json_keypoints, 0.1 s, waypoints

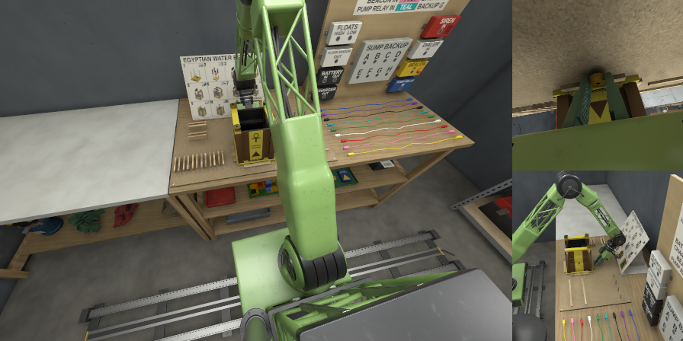R 675 31 10, -60 0 -80, 0 -100 0, 24. Camera 12 176 599, 57 -15 -81, -25 -97 0
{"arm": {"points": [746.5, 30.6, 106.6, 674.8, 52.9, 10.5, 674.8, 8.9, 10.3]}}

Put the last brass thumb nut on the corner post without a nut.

{"arm": {"points": [746.4, 30.2, 156.8, 674.9, 47.5, 60.5, 674.8, 13.7, 60.4]}}
